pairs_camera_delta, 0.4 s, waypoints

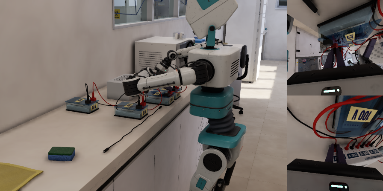R 42 -63 2364, -57 80 17, -37 -6 -93, 10. L 156 -44 2131, 55 29 78, -77 -19 61, 11. Base. Camera 1538, 1 -96 -27

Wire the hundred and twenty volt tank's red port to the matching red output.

R: position x=-6 y=-1 z=+3 rotation rx=-0.1 ry=-0.1 rz=+0.4 grip=-10 | L: position x=+1 y=+9 z=+2 rotation rx=-1.8 ry=-0.3 rz=+0.8 grip=-11
